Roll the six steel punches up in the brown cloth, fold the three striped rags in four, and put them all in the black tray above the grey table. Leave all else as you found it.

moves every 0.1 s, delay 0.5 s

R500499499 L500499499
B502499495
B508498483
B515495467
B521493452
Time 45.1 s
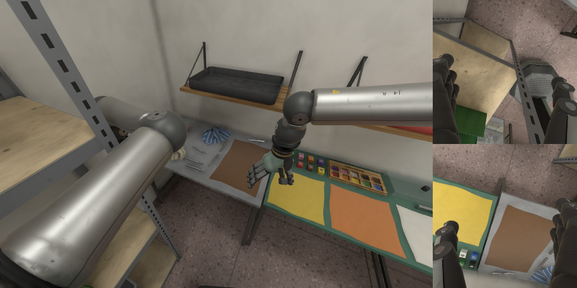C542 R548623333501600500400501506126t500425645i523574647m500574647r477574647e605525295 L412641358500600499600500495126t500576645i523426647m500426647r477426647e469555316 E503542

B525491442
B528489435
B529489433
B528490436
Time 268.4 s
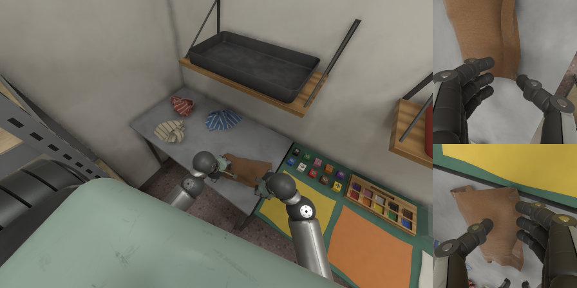C555 R550668314507591540465540415031t500475645i523523647m500523646r477523646e566638208 L505668329528590533453543423030t500525645i523477647m500477646r477477647e434637241 E523554

R499499499500500500500e522472504 Le508477491
Re520473504 Le508478493
Re516475505 Le506480495
Re512478504 Le505481496
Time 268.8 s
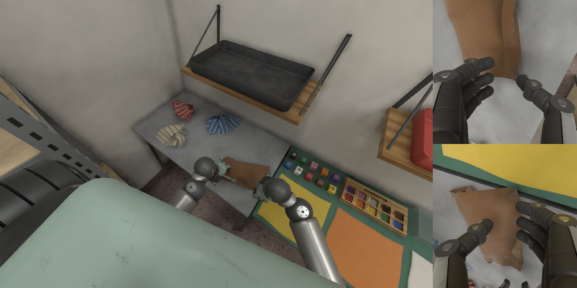C555 R550677314508591540465540415031t500475645i523523647m500523646r477523646e577636209 L505678329528590533453543423030t500525645i523477647m500477646r477477647e438636236 E523554

R500499500e509481504 Le504484497
Re507484503 Le503486498
R500498500e506486503 Le502488499
R499498499e504488502 L500498499e502490500
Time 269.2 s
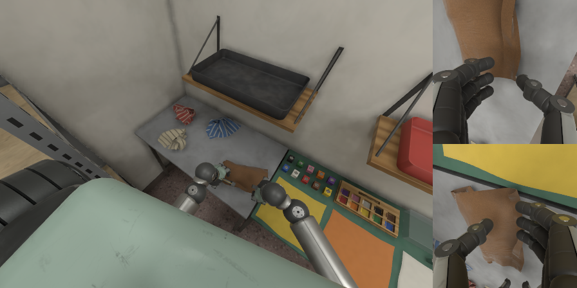C555 R550687314508591540465540415031t500475645i523523647m500523646r477523646e586633211 L505687329528590533453543423030t500525645i523477647m500477646r477477647e441635233 E523554

Re502492501 Le502493500
hold
hold
hold
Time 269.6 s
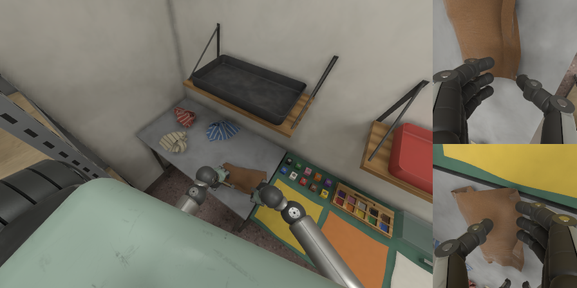C555 R550693314508592540464540415031t500475645i523523647m500523646r477523646e589632213 L505694329528590533453543423030t500525645i523477647m500477646r477477647e443635232 E523554

hold
R504498511495498500500t500497500i500503500m500503500r500503500
R509499521489496501500
R510500522487496501500i500503500
R509501522487495501500t500499500m500501500
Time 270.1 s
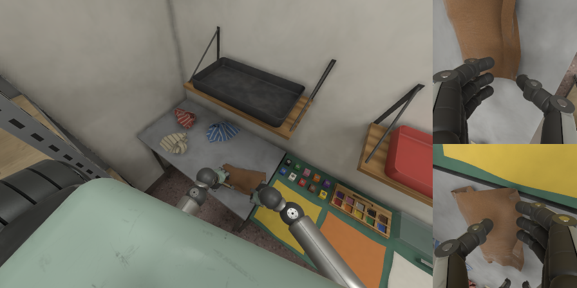C555 R550694314507592540465540415031t500475645i523523647m500523646r477523646e590632213 L505695329528590533453543423030t500525645i523477647m500477646r477477647e443635232 E523554

R510502524487495501500
R510504527487494502500
R511506530488493502500
R510507529490493501500
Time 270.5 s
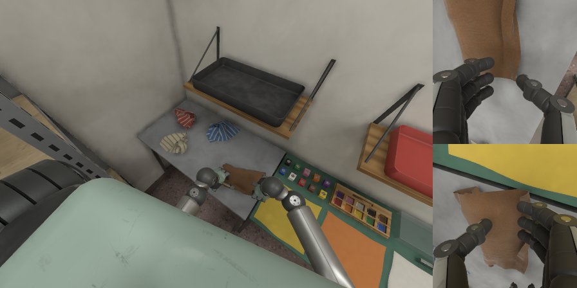C555 R554694321505596528468528409036t500473645i523525647m500526647r477526647e573637221 L505695329528590533453543423030t500525645i523477647m500477646r477477647e443635232 E523554

R506504518494496500500
R502500505
hold
hold
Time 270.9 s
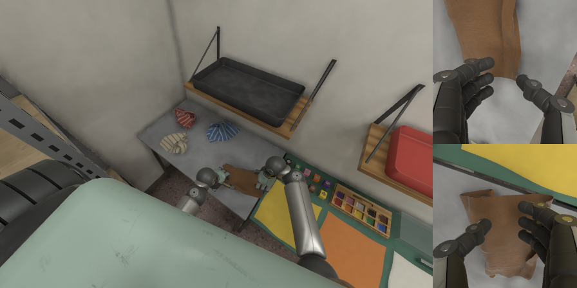C555 R559697333501600509477509403036t500472645i523526647m500526647r477526647e563633242 L505695329528590533453543423030t500525645i523477647m500477646r477477647e443635232 E523554

hold
hold
L500500500500501500500
L500500499500502501500
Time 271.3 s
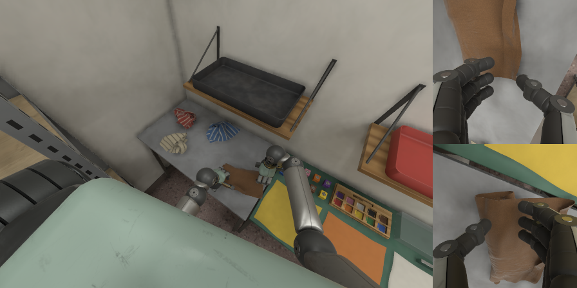C555 R560698337501600504480504402036t500472645i523526647m500526647r477526647e564629251 L505695328528590533453543423030t500525645i523477647m500477646r477477647e443635231 E523554

L501500500501505502500e501499503
L502500501502508503500
L503501501502511504500e503501506
L503502502502515506500e506502507
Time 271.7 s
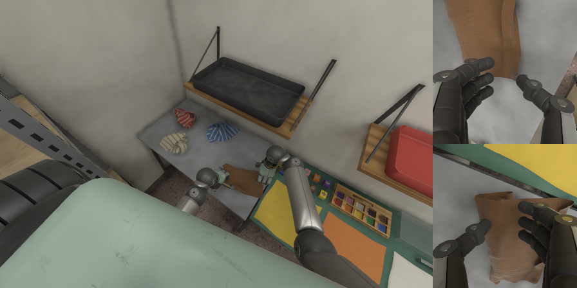C555 R560698337501600504480504402036t500472645i523526647m500526647r477526647e564629251 L505695329528590533452543423030t500525645i523477647m500477646r477477647e443635231 E523554

L504502503503519507500e506502510
L505502503503522508500e504503512
L505503504503524509500e505504514
L505503504504526509500e505503515
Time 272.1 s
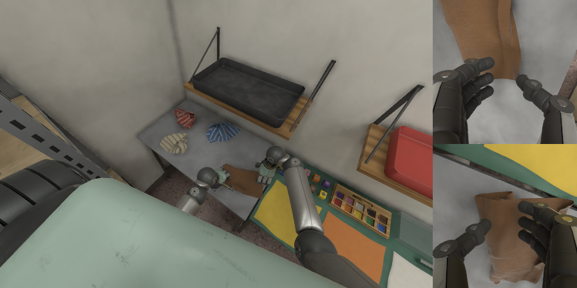C555 R560699337501600504480504402036t500472645i523526647m500526647r477526647e565629251 L506696329528591532442542431030t500525645i523477647m500477646r477477647e443636233 E523554

L505502505504529510500e506503516
L504502505504531510500e507503517
L505502506504534510500e507503518
L504502507504535510500e507502520
